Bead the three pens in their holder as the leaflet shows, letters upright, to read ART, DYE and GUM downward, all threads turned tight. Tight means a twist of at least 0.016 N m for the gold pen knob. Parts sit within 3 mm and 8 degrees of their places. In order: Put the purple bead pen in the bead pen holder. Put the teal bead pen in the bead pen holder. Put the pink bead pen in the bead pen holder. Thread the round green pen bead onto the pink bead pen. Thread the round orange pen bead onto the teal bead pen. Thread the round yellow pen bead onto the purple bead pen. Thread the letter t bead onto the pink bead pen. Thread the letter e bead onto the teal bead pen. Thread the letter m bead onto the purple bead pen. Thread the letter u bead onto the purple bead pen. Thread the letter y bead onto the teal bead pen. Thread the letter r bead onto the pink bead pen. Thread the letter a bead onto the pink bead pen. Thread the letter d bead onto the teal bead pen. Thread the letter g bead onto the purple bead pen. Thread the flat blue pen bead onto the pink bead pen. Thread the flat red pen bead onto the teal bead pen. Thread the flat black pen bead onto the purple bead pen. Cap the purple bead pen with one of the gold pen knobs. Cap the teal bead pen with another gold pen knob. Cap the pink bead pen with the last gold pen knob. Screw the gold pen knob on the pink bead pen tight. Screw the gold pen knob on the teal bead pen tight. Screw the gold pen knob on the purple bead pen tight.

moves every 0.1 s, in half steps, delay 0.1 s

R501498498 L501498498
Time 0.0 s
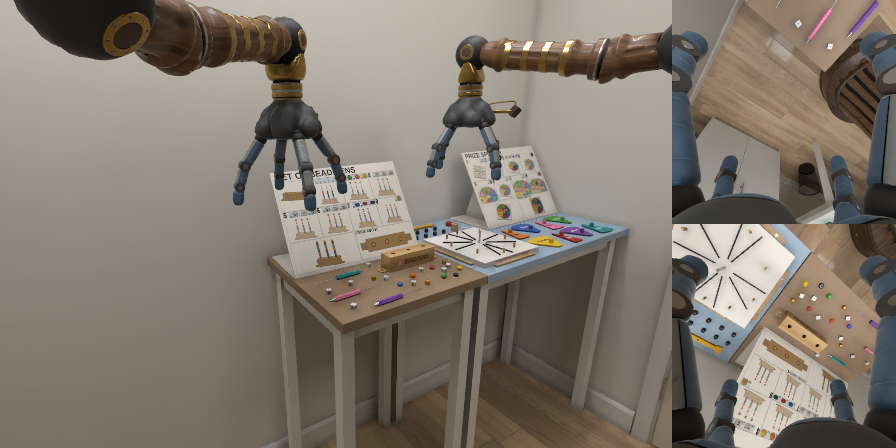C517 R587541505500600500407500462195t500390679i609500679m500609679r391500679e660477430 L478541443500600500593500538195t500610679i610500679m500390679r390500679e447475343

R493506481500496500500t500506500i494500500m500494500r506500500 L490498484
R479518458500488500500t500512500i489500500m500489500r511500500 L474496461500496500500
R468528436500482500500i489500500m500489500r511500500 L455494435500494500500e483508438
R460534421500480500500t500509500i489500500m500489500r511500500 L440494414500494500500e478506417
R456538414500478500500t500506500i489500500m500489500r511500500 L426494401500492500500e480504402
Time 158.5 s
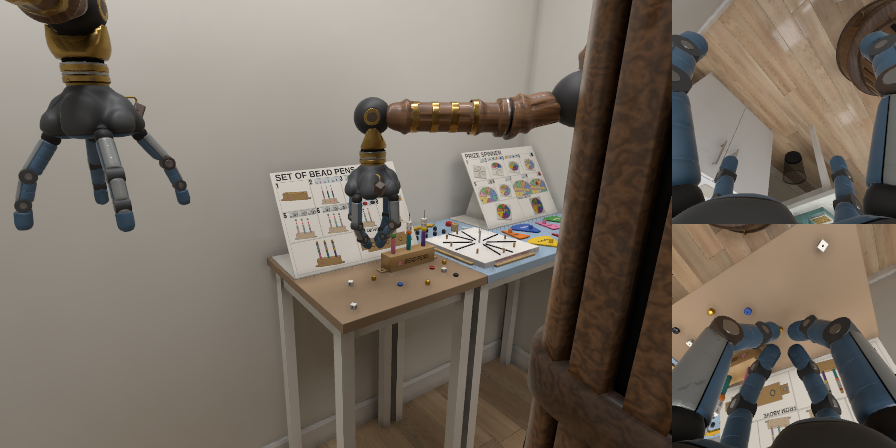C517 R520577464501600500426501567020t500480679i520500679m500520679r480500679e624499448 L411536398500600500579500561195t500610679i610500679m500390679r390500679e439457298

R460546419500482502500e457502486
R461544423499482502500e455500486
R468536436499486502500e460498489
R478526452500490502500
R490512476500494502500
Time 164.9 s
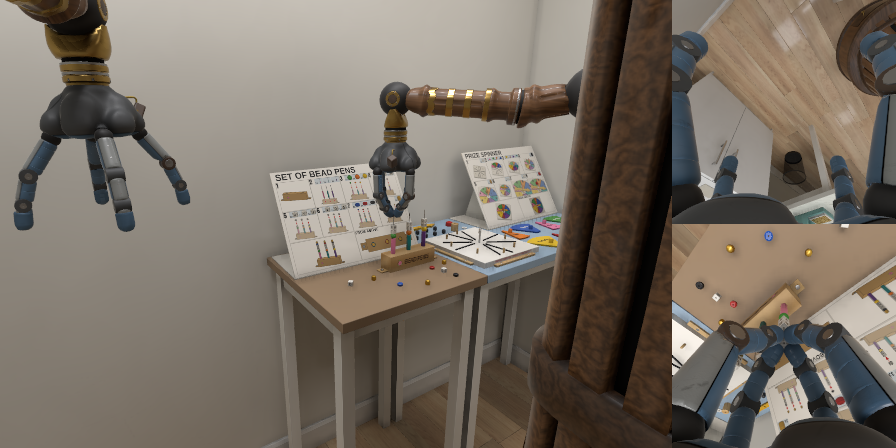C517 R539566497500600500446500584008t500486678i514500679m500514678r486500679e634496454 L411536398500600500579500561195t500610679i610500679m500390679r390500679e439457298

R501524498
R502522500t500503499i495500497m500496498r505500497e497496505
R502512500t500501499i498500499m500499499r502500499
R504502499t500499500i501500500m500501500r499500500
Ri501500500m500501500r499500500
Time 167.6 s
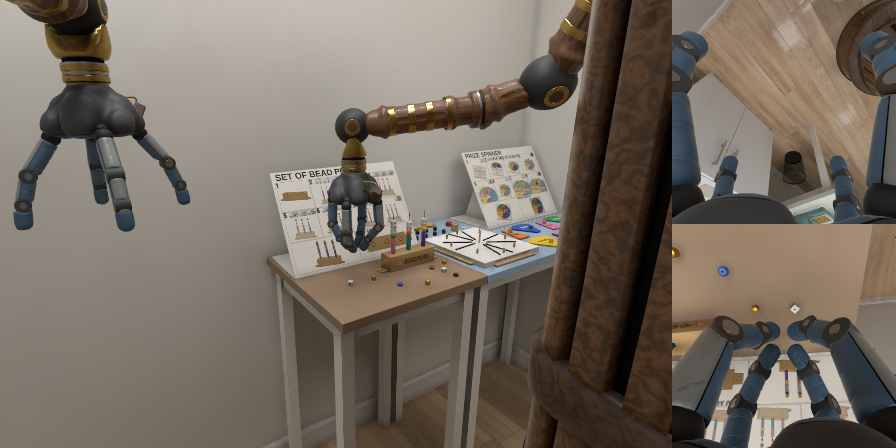C517 R510583474501600500406501535020t500480679i519500679m500520679r480500679e611490460 L411536398500600500579500561195t500610679i610500679m500390679r390500679e439456298

R499530496499496504500
R503508497
hold
hold
R502518500
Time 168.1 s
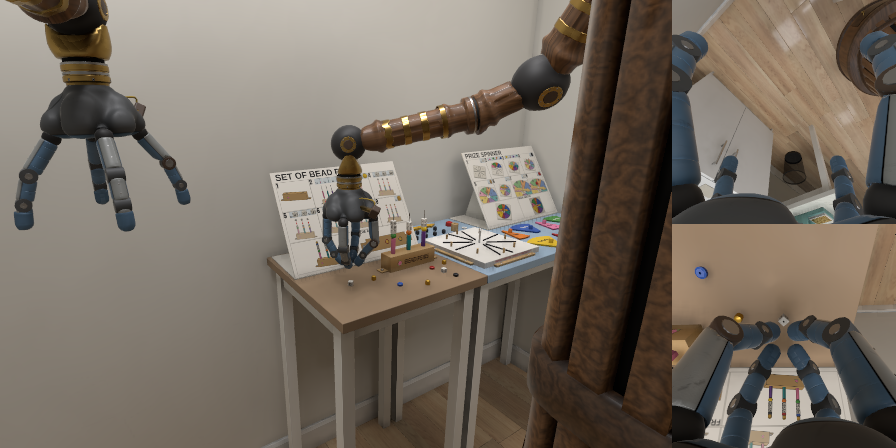C517 R508590472500600500405500530020t500480679i519500679m500520679r480500679e608491458 L411536398500600500579500561195t500610679i610500679m500390679r390500679e439457298

R502536500
R503542497
R504540499
R504532499
R504522499
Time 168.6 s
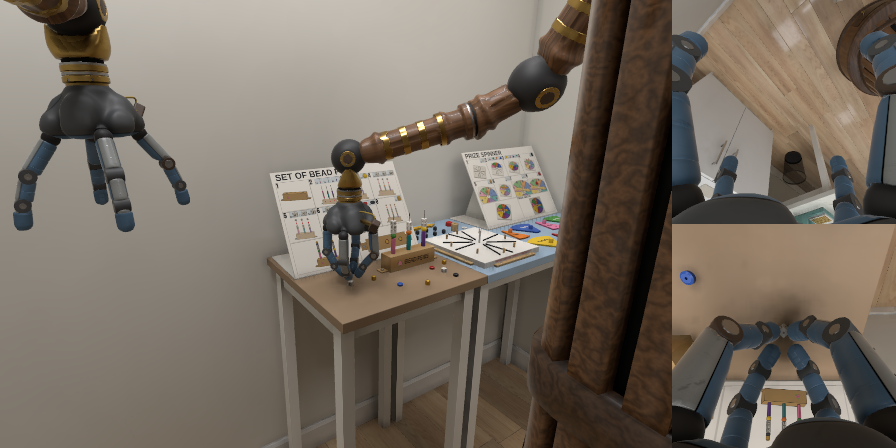C517 R508599472500600500405500530020t500480679i519500679m500520679r480500679e605491456 L411536398500600500579500561195t500610679i610500679m500390679r390500679e439457298

R503518497
R501516498
R504510499
hold
hold
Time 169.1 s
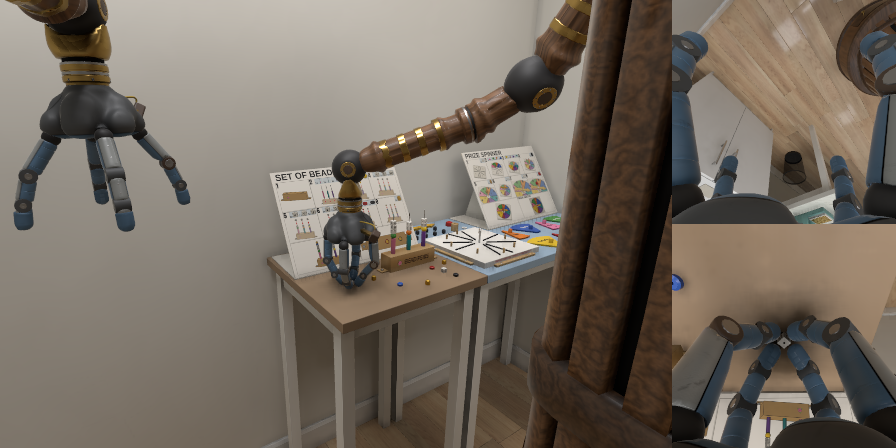C517 R508604472500600500405500530019t500481678i519500679m500520679r481500679e603492455 L411536398500600500579500561195t500610679i610500679m500390679r390500679e439457298

Rt500502500i498500500m500498500r502500500
Rt500504500i495500500m500496500r504500500
hold
Rt500504500i495500500m500495500r504500500
Rt500504500i495500500m500495500r504500500
Rt500504500i495500500r504500500
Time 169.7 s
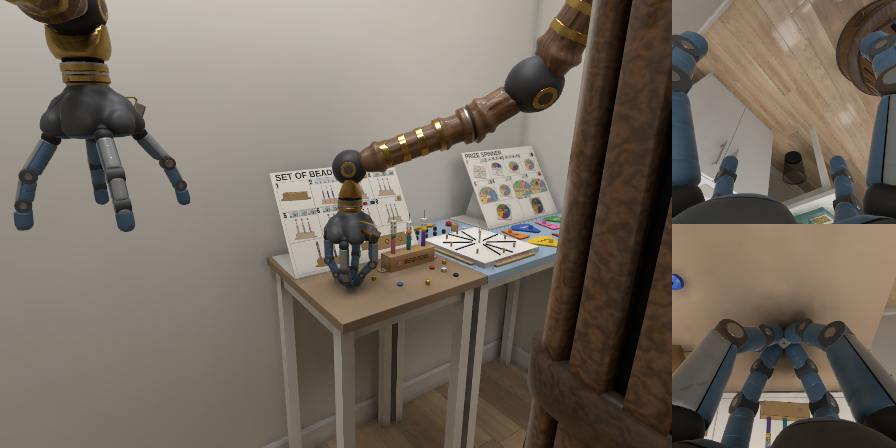C517 R508604472499600500405500530011t500485678i515500679m500516679r484500679e603492455 L411536398500600500579500561195t500610679i610500679m500390679r390500679e439457298

Rt500501500i498500499m500498499r502500499
Rt500503497i494501496m500494496r506500496
Rt500504497i493500495m500492495r508500495
Rt500504497m500493496
Rr507500497
hold
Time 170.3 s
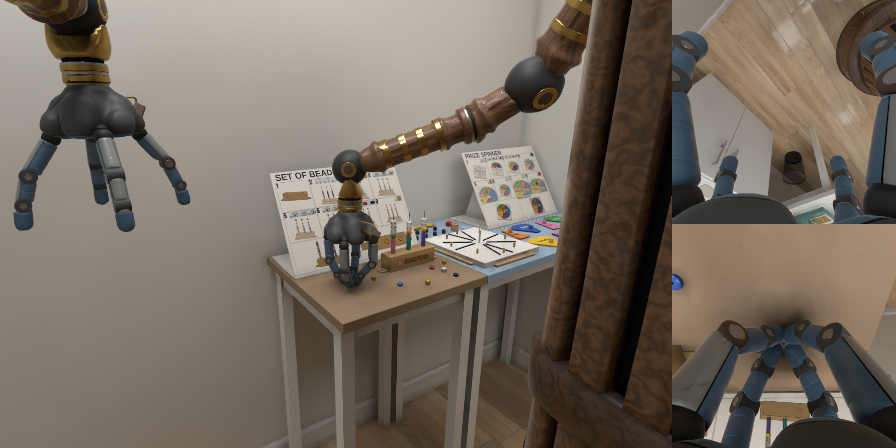C517 R508604472499600500405500530008t500486678i513500678m500514678r486500678e603492455 L411536398500600500579500561195t500610679i610500679m500390679r390500679e439457298

hold
R503474497e503494512
R501444498
R502424500
R504416499
R507412502500502498500
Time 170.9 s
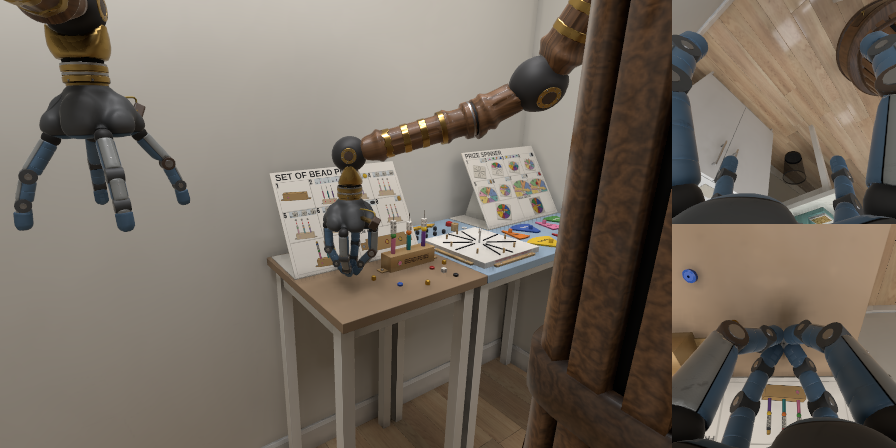C517 R508594472499600500405499530008t500486678i513499678m500514678r486500679e607491457 L411536398500600500579500561195t500610679i610500679m500390679r390500679e439457298

R512412505500504498500e516488525
R527418516500512498500e529490524
R543424531500518498500
R558438543500526498500
R573454552500532498500
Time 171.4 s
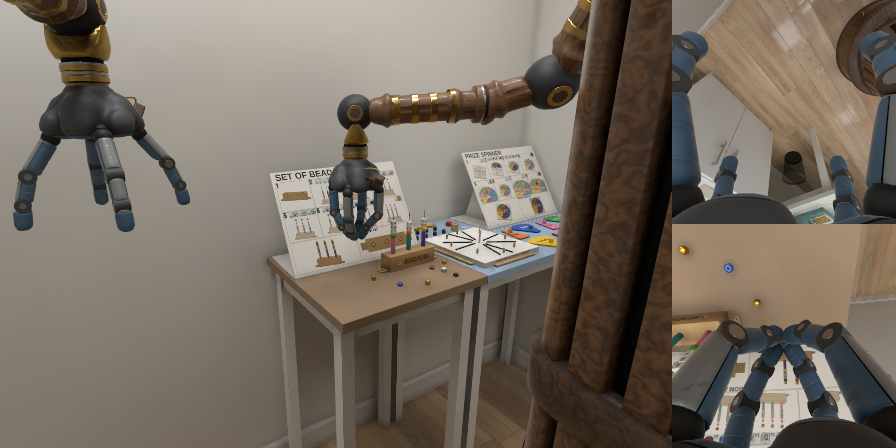C517 R513572475499600500407499538008t500486678i513499678m500514678r486500679e617490462 L411536398500600500579500561195t500610679i610500679m500390679r390500679e439457298

R580464557500536498500e557506496
R580468559500536498500
R581470560500536498500
R581472560500536498500
R580472559500536498500e543504491
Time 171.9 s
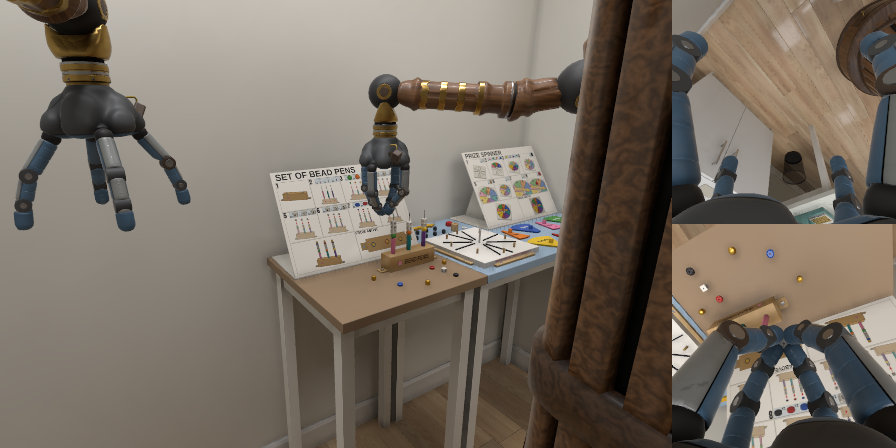C517 R533562491499600500424499565008t500486678i513499678m500514678r486500679e633493459 L411536398500600500579500561195t500610679i610500679m500390679r390500679e439457298

R577474553501534498500e540502494
R562490542501528498500e527500493
R542506527500518498500
R520508514500508500500
R507502502
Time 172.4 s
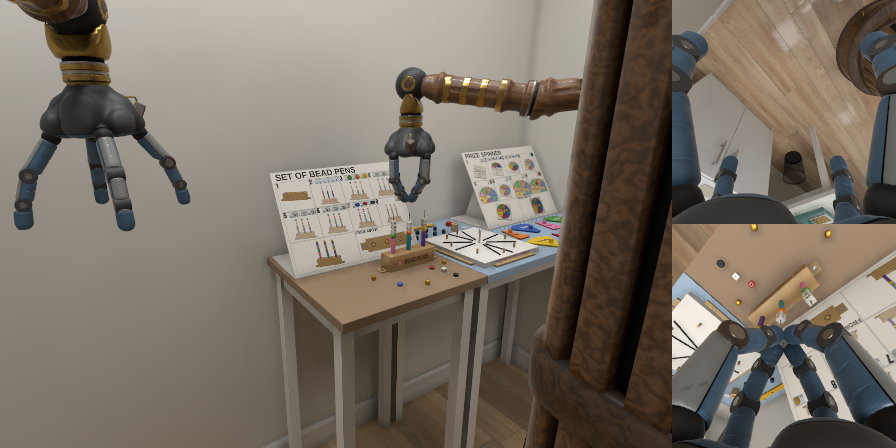C517 R550558504500600500444500583008t500486678i513499678m500514678r486500679e643495455 L411536398500600500579500561195t500610679i610500679m500390679r390500679e439456298

hold
hold
hold
R504514499
R504528499m500494497r507500496
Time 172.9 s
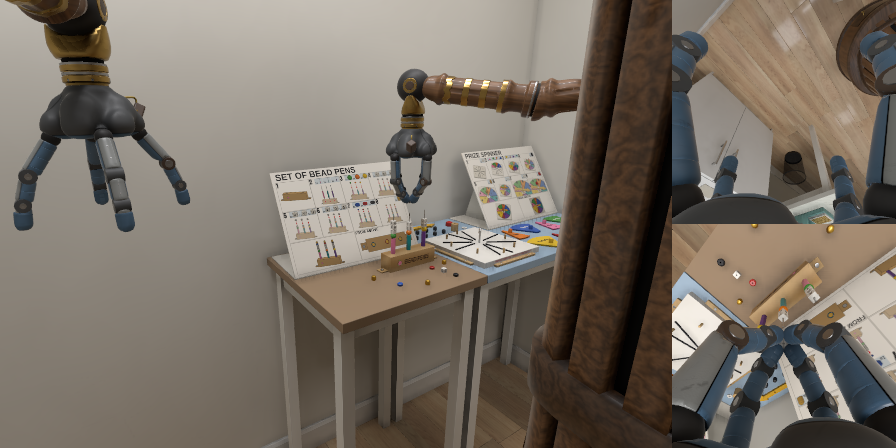C517 R550559504500600500445500584008t500486678i513499678m500514678r486500679e643495455 L411536398500600500579500561195t500610679i610500679m500390679r390500679e439456298

R501528498
R502522500
R504518499
R504514499
hold
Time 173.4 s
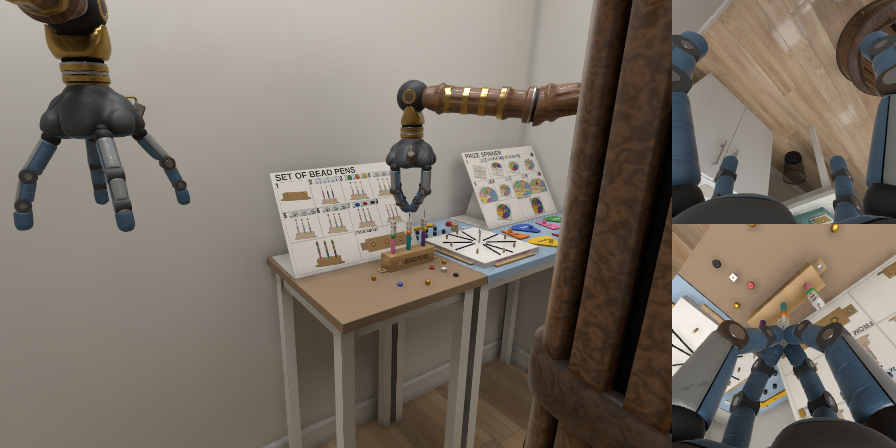C517 R550566504500600500445500584008t500486678i513499678m500514678r486500678e642496453 L411536398500600500579500561195t500610679i610500679m500390679r390500679e439456298

hold
hold
R501510498
R502522500
R504526499
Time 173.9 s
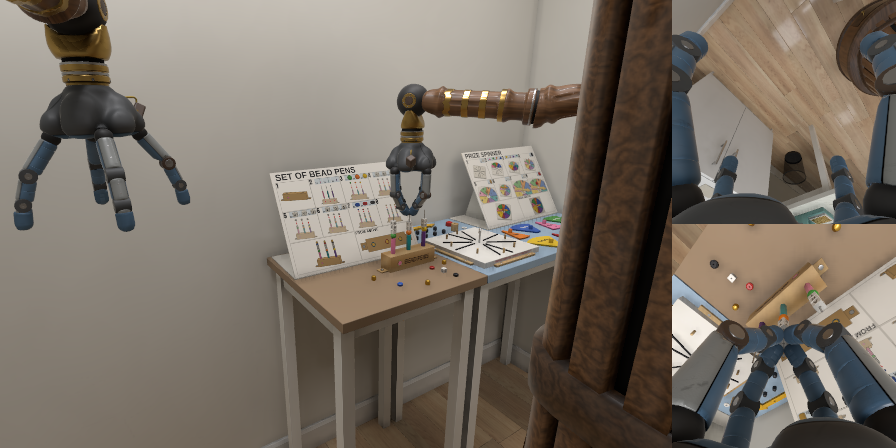C517 R550568504500600500445500584008t500486678i513499678m500514678r486500678e642496453 L411536398500600500579500561195t500610679i610500679m500390679r390500679e439456298

R503522497t500503499i495500498m500496498r506500497
R501512498t500501499i498500499m500499499r502500499
Rt500499500i501500500m500501500r499500500
Rt500499500i501500500m500501500
Rt500498500i502500500m500502500r498500500
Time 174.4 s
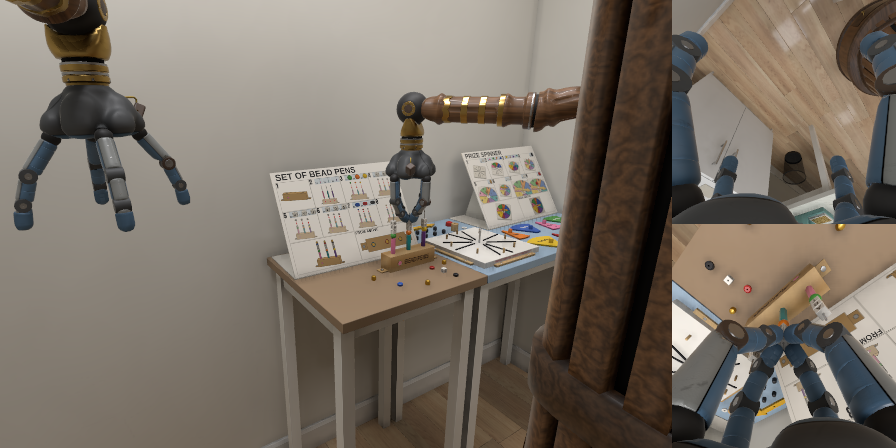C517 R550572504500600500445500584010t500485678i514499679m500515679r485500679e641497452 L411536398500600500579500561195t500610679i610500679m500390679r390500679e439456298

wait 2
Ri502500500m500501500r499500500
Rt500499500m500501500r499500500
Rm500501500r499500500
Rm500501500
hold
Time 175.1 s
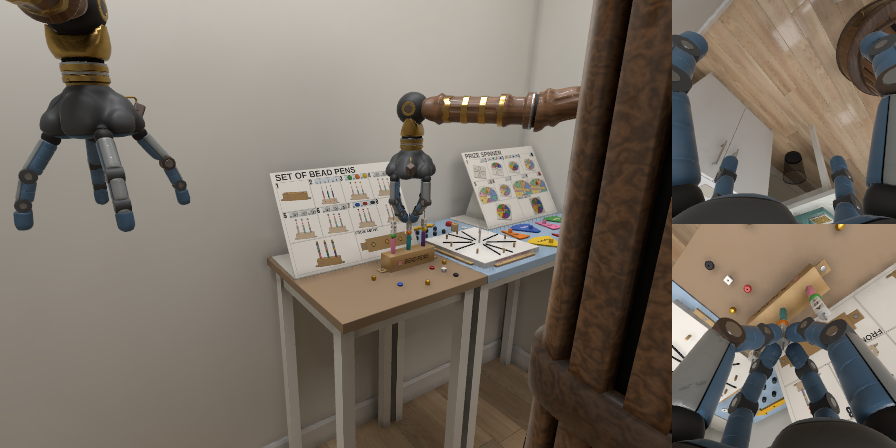C517 R550572504500600500445500584015t500483678i517499679m500517679r483500679e641497452 L411536398500600500579500561195t500610679i610500679m500390679r390500679e439456298

hold
R504470499t500498500i503501500m500503500r497500500e504492516
R505444497500502500500
R521446486500512500500
R539464474500522498500i501500500
R549500465500528498500
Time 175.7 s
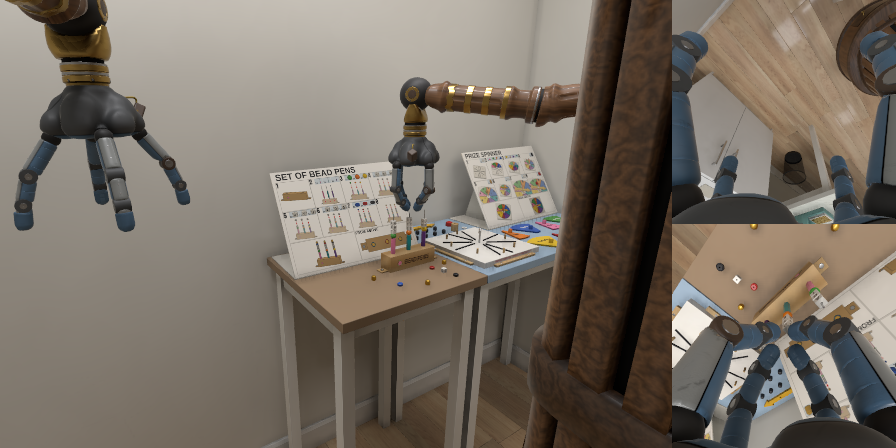C517 R553563502500600501450499587020t500481678i520500679m500520678r480500679e644497451 L411536398500600500579500561195t500610679i610500679m500390679r390500679e439457298

R554532462500530500500e519530427
R554548460500530500500e531520441
R553554462500530498500e546504470
R551564465498528499500e548496484
R544576471498524499500e531502476
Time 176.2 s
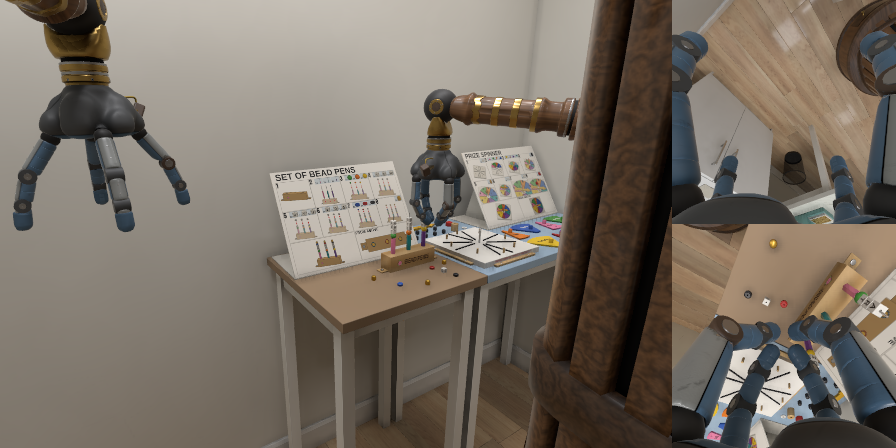C517 R566573492500600501476499597020t500481678i520500679m500520679r480500679e653503435 L411536398500600500579500561195t500610679i610500679m500390679r390500679e439457298

R532578478498518500500e510508473
R516566488500508500500
R507542494500502500500
R501518496
hold
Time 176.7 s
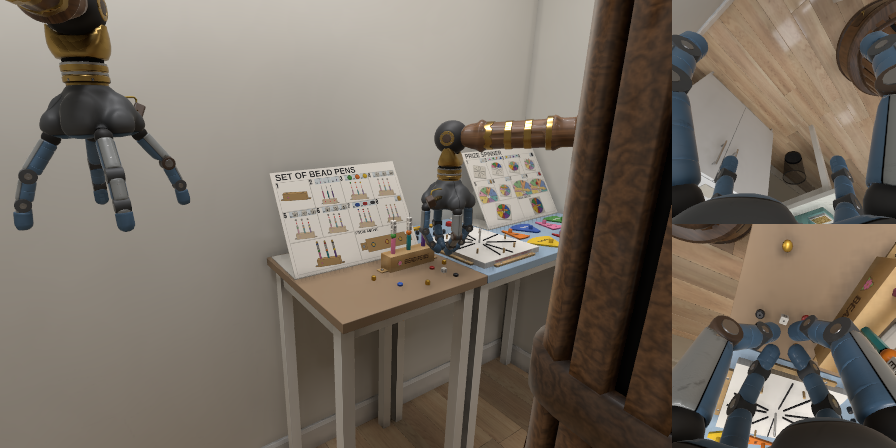C517 R572590488500600500487500599020t500481678i520500679m500520679r480500679e657504430 L411536398500600500579500561195t500610679i610500679m500390679r390500679e439457298

hold
R504518501
R504538501
R504544499
R504540499
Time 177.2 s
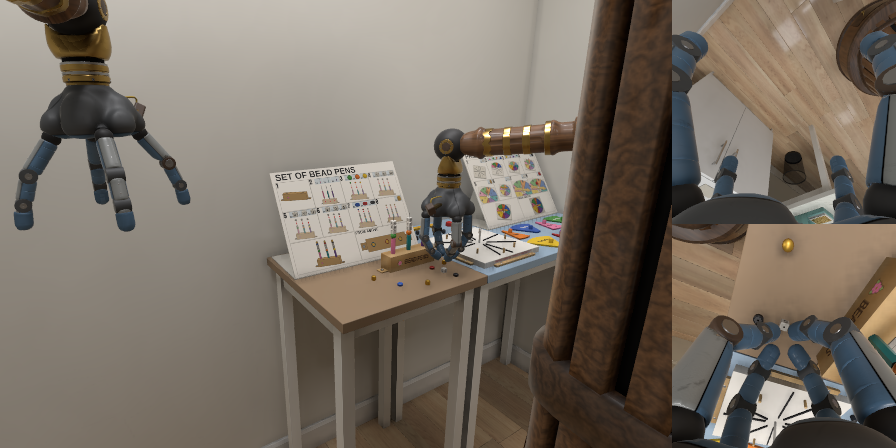C517 R572596489500600500487500599020t500481678i520500679m500520679r480500679e656504430 L411536398500600500579500561195t500610679i610500679m500390679r390500679e439457298

R502530500
R501522498
R503520497
R504518499
hold
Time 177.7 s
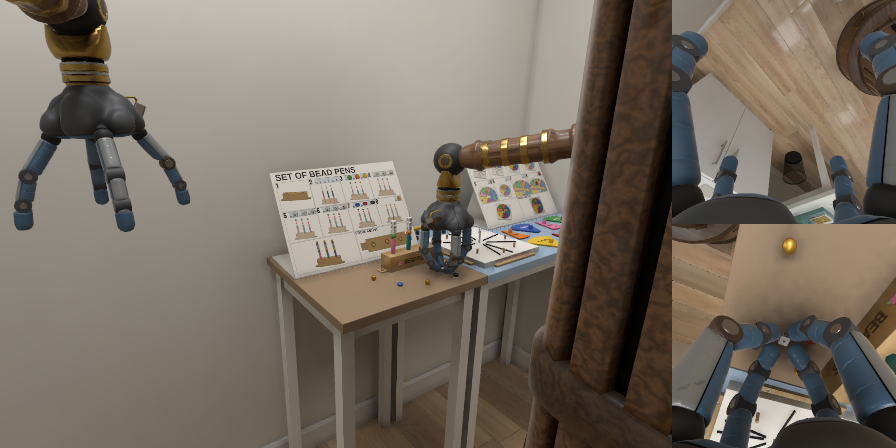C517 R572604488500600500487500599020t500481678i520500679m500520679r480500679e653505429 L411536398500600500579500561195t500610679i610500679m500390679r390500679e439457298

R502502500
Rt500504500i496500500m500496500r504500500
Rt500504501
hold
Rt500504500i496500500m500496500r504500500
Rt500505500i496500500m500496500r504500500
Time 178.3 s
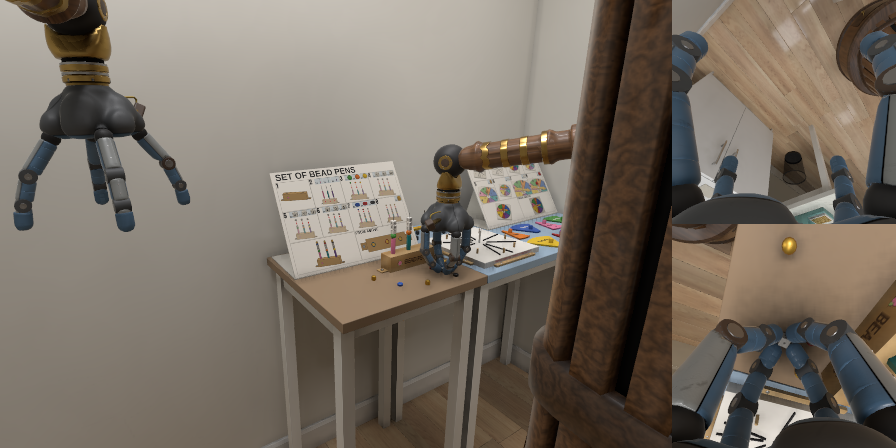C517 R572604488500600500487500599012t500485679i516500679m500517678r483500679e653505429 L411536398500600500579500561195t500610679i610500679m500390679r390500679e439457298

Rt500505500i496500500m500496500r504500500
Rt500501499i498500499m500498499r502500499
Rt500504497i494500496m500493496r506500496
Rt500505496i493500495m500492495r508500495
Rt500505497r507501496
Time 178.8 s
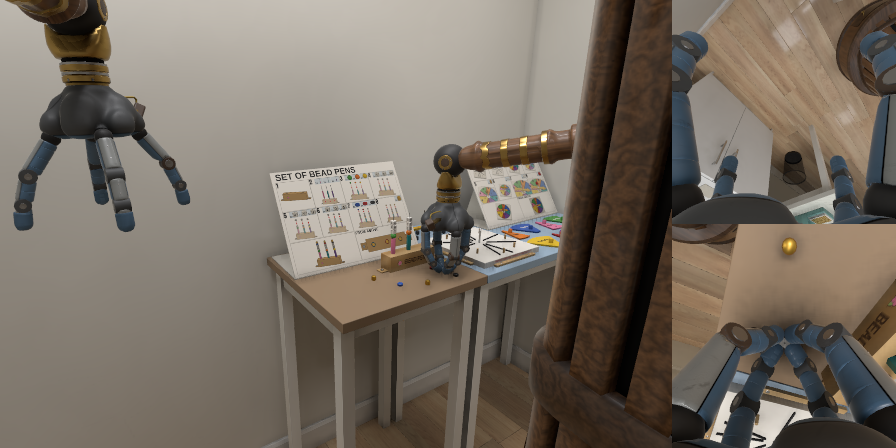C517 R572604489500600500487500599009t500486679i514500679m500515679r485499679e653505429 L411536398500600500579500561195t500610679i610500679m500390679r390500679e439457298

hold
hold
R504476499
R502446500
R504426499
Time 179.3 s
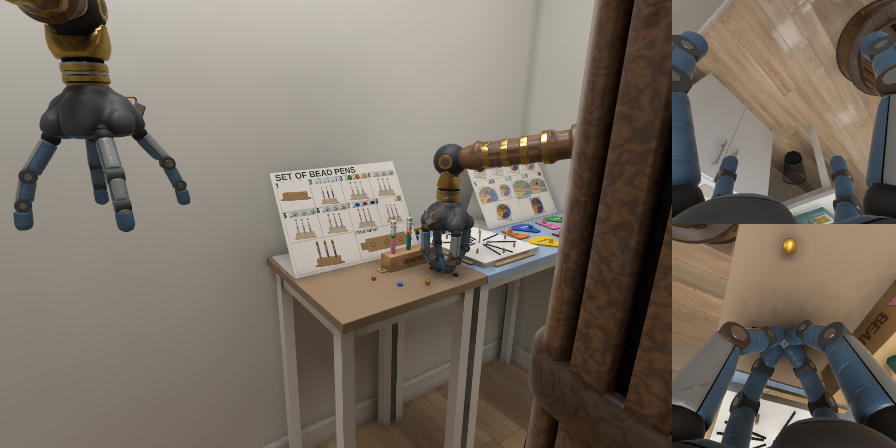C517 R572602489500600500487500599008t500487678i514500678m500514678r486500678e654505429 L411536398500600500579500561195t500610679i610500679m500390679r390500679e439457298

R501420498
R502416501
R499414506500498498500
R494414518500492498500
R489418530498484500500i494499497m501493496e493484547
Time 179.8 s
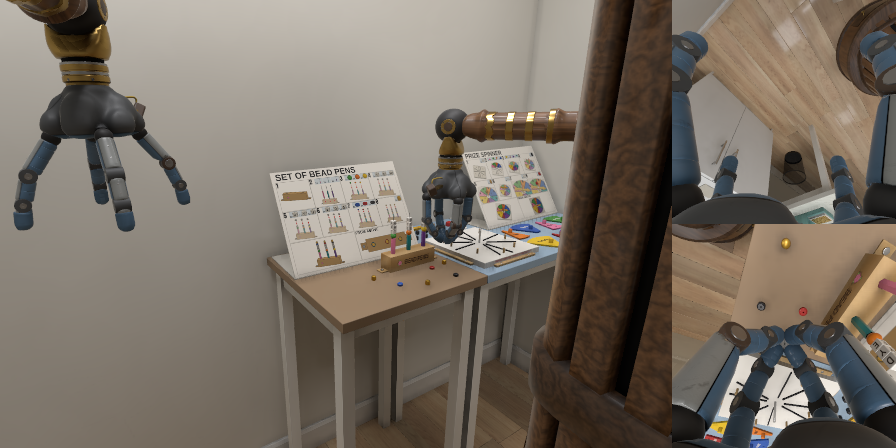C517 R572580489500600501486499599008t500487678i514500678m500514678r486500678e658503431 L411536398500600500579500561195t500610679i610500679m500390679r390500679e439457298

R484426545498476500500e490476568
R479434559500470500500e483468582
R475442566500466500500e481460591
R475452564500468500500e482456587
R479474548500474502500
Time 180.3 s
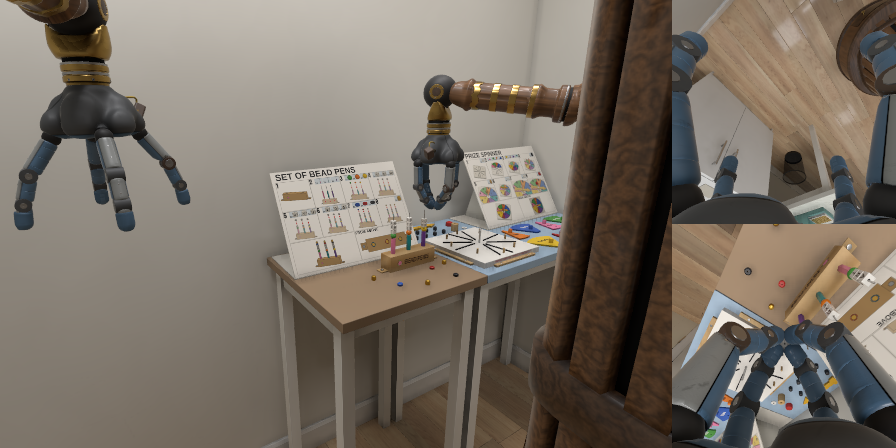C517 R566561503501600500463500593008t500487678i514500678m500514678r486500678e655496449 L411536398500600500579500561195t500610679i610500679m500390679r390500679e439456298

R487496532500482502500
R496502516
hold
hold
hold
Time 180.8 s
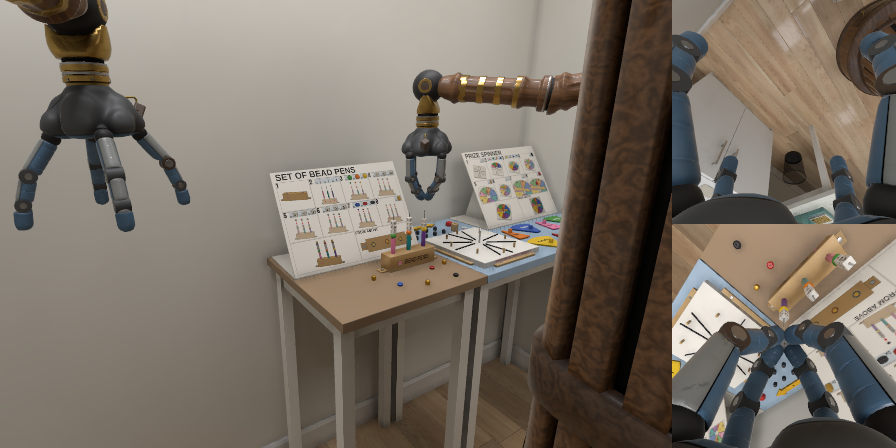C517 R562559511501600500451501587008t500487678i514500678m500514678r486500678e653491459 L411536398500600500579500561195t500610679i610500679m500390679r390500679e439456298

R504500499
hold
hold
hold
R503514497
R503528497
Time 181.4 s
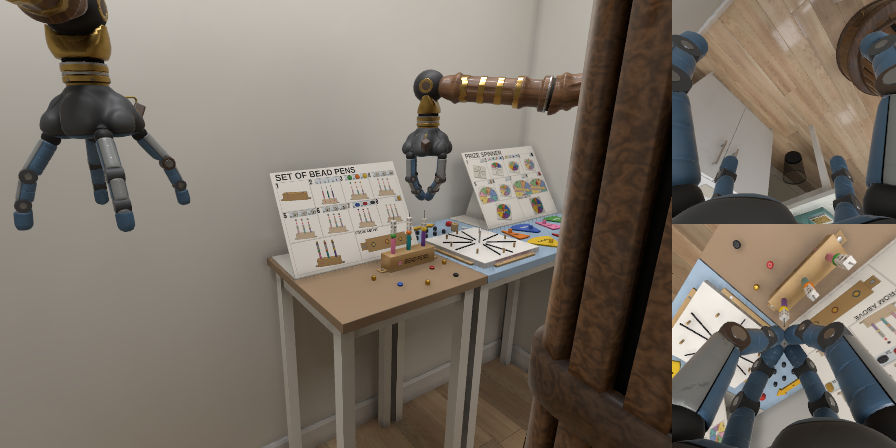C517 R563559511500600500451500587008t500487678i514500678m500514678r486500678e653491458 L411536398500600500579500561195t500610679i610500679m500390679r390500679e439456298

R504528499
R504522499
R503518497
R501514498
hold
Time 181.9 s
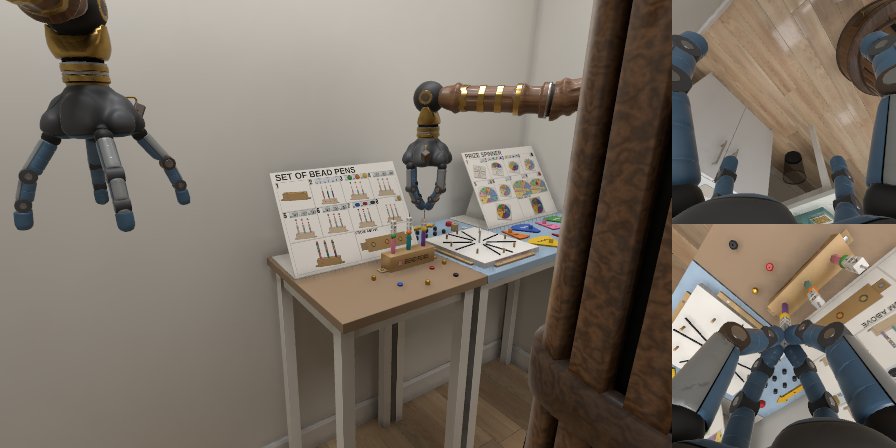C517 R563566511500600500451500587008t500487678i514500678m500514678r486500678e652492456 L411536398500600500579500561195t500610679i610500679m500390679r390500679e439456298

hold
hold
hold
R504510499
R504522499
R501526498
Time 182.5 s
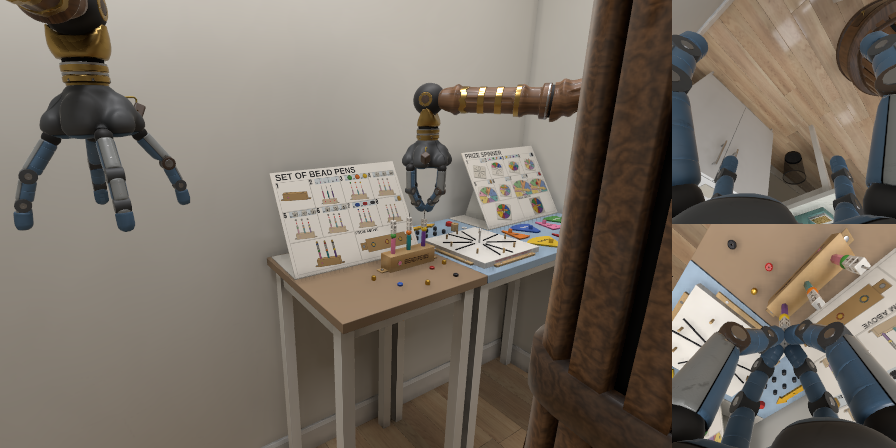C517 R563567511500600500451500587008t500487678i514500678m500514678r486500678e652493456 L411536398500600500579500561195t500610679i610500679m500390679r390500679e439456298

R501522498t500503498i496499498m501495497r505501497e497500503
R504512499t500501499i499500499m500498499r502500499
Rt500499500i501500500m500501500r499500500
R502498500t500499500i501500500m500501500r499500500
Rt500498500i502500500m500502500r498500500
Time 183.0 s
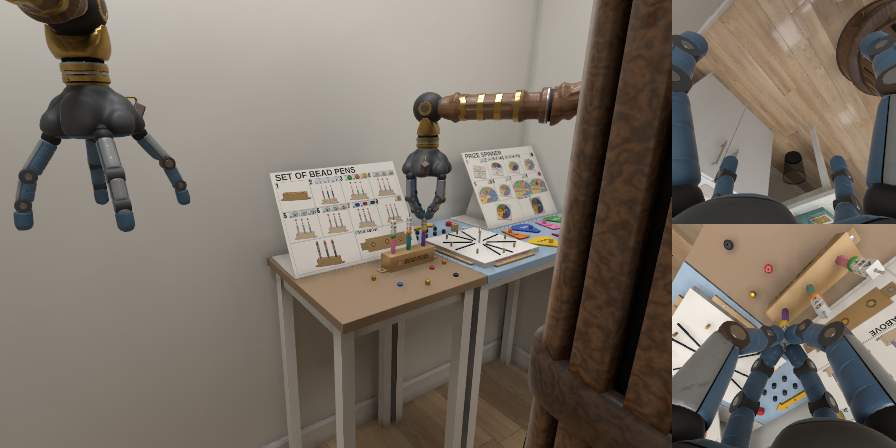C517 R563572511500600500451500587009t500486679i515500678m500515678r485499678e651493456 L411536398500600500579500561195t500610679i610500679m500390679r390500679e439457298

Rt500498500m500502500r498500500
hold
Rt500498500m500501500
Ri501500500
hold
Rr499501500
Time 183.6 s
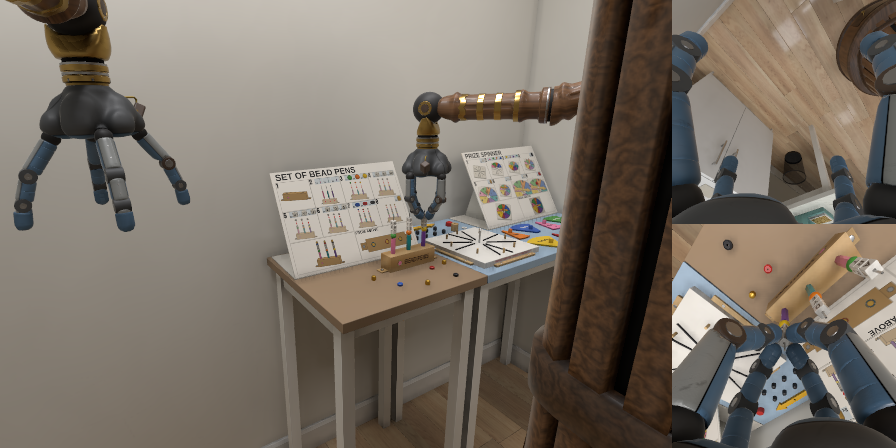C517 R563572511500600500451500587015t500483679i517500678m500518678r483499679e651493456 L411536398500600500579500561195t500610679i610500679m500390679r390500679e439457298

hold
hold
R502470500t500498500i503500500m500502500r498500500
R505446497500502502500
R517454492503512503500t500498500
R527476483503524505500i501500501
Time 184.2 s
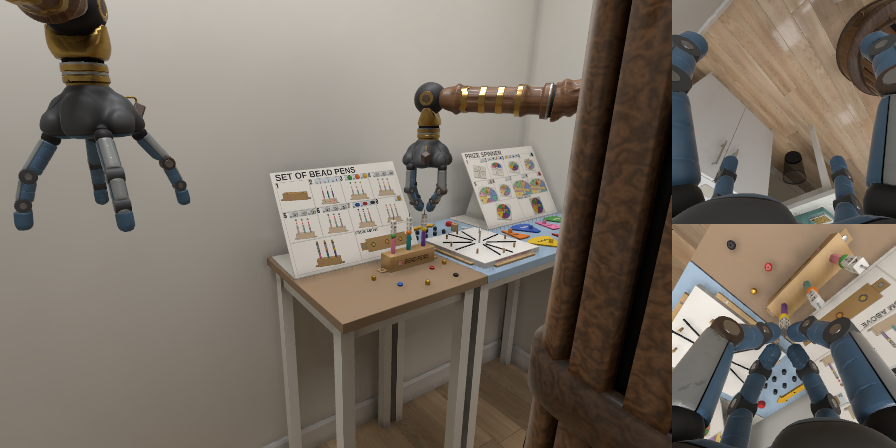C517 R563565511499600501453499588018t500481679i519500678m500519678r481500678e652493456 L411536398500600500579500561195t500610679i610500679m500390679r390500679e439457298

R532496480504532507500e522524445
R534510477504534507500e520528437
R534518477504534507500e514530431
R534524479506534507500e510528425
R532536480506534507500e517518434
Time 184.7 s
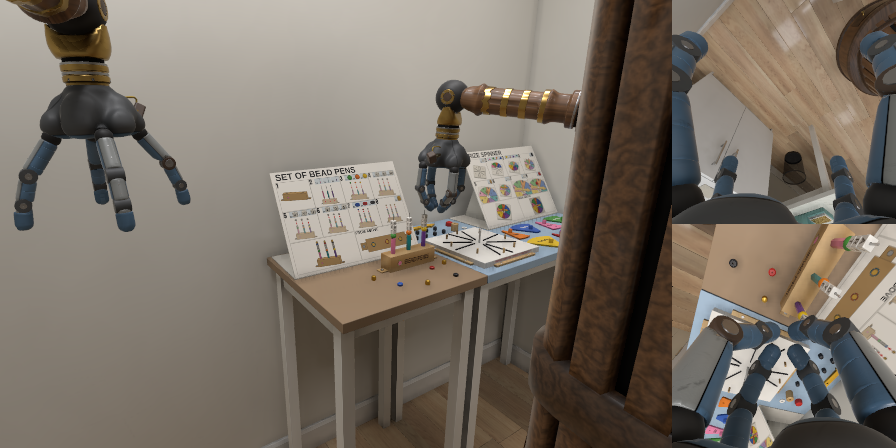C517 R571566505493600506482493598019t500480679i520500679m500519678r481500679e658500439 L411536398500600500579500561195t500610679i610500679m500390679r390500679e439457298

R530552480504532507500e520512448
R525572484503524505500e513510460
R516586490503516503500
R509576494
R505556497
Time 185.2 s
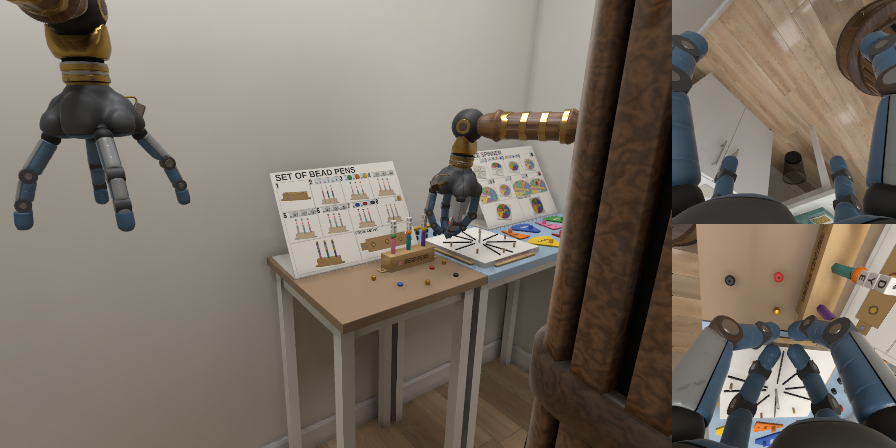C517 R577584502490599512505489599019t500480679i520500679m500519678r481500679e662504425 L411536398500600500579500561195t500610679i610500679m500390679r390500679e439457298

R501528498
hold
R504498499
hold
hold
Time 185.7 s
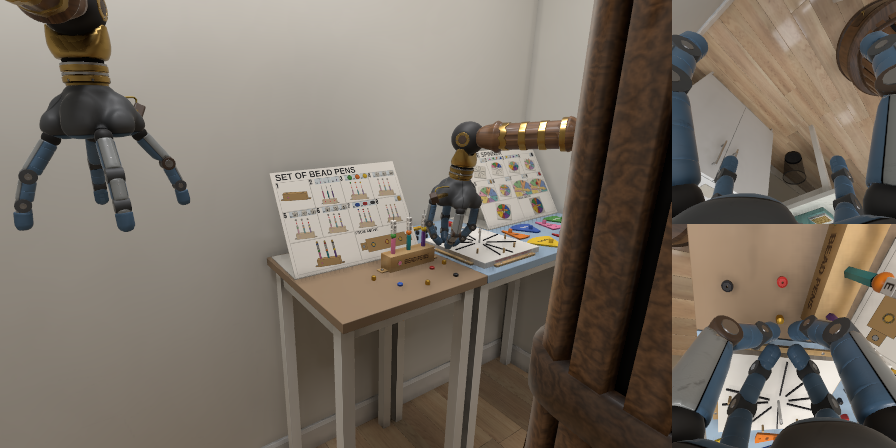C517 R577590502490599512505489599019t500480679i520500679m500519678r481500679e661504424 L411536398500600500579500561195t500610679i610500679m500390679r390500679e439457298

hold
R502518500
R500538502
R500544502
R502540500
R502530500
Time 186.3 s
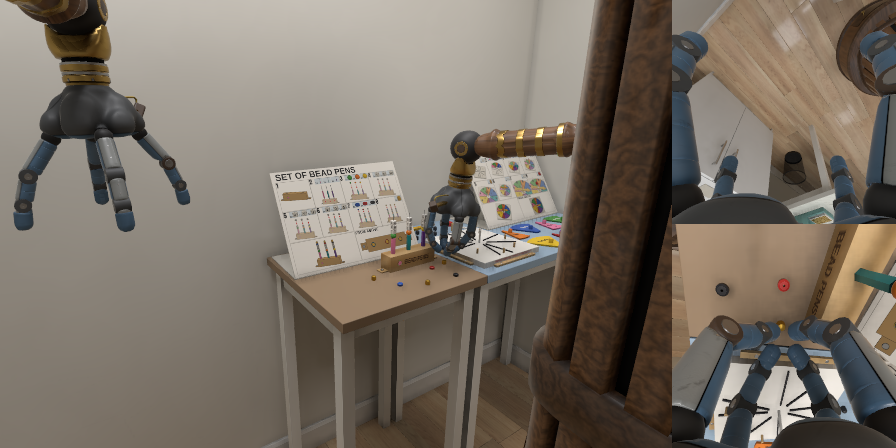C517 R577597502490599512504489599019t500480679i520500679m500519678r481500679e658505425 L411536398500600500579500561195t500610679i610500679m500390679r390500679e439457298

R502522500
R502520500500500502500
R502518500
R502510500
Rt500499501
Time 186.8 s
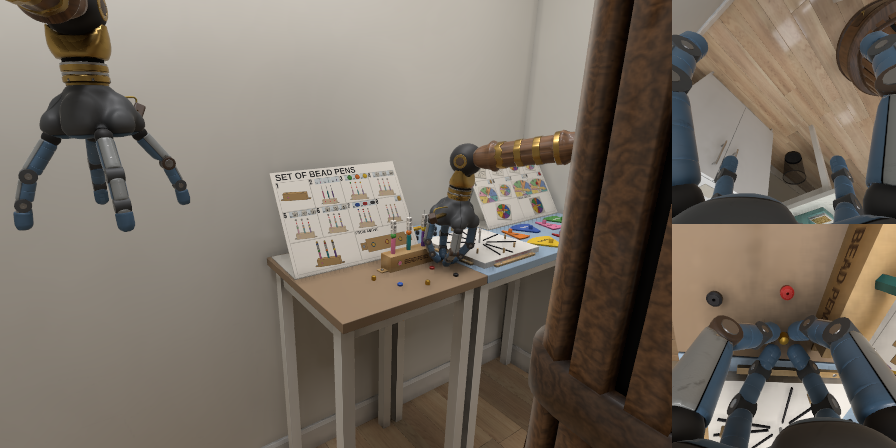C517 R576603502489599511505489599019t500481678i520500679m500519678r481500678e656506424 L411536398500600500579500561195t500610679i610500679m500390679r390500679e439457298

Rt500503501i495500500m500496501r504500501
hold
Rt500503501i494500500m500495500
Rt500504500i494500499m500494499r505500500
Rt500504500i494500499m500494499r505500500
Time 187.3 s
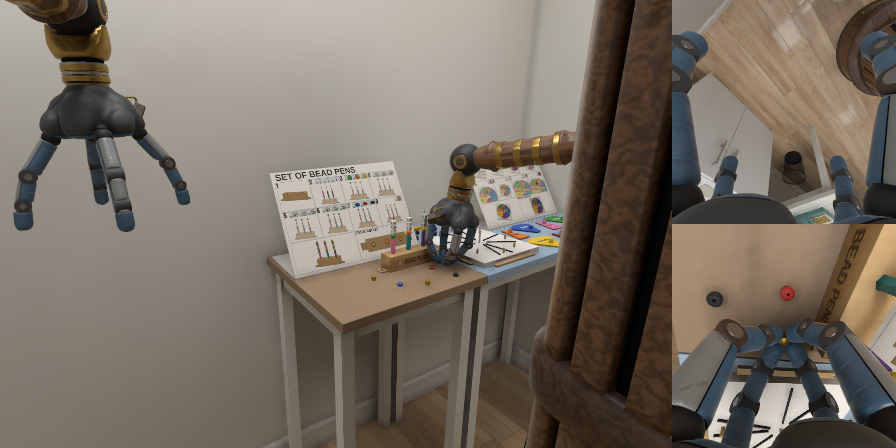C517 R576604502489599511505489599011t500485678i516500679m500516679r485500679e656506424 L411536398500600500579500561195t500610679i610500679m500390679r390500679e439457298

Rt500499500i499500499m500497500r500499500
Rt500501499i496500497m500497497r502500498
Rm500497497
hold
hold
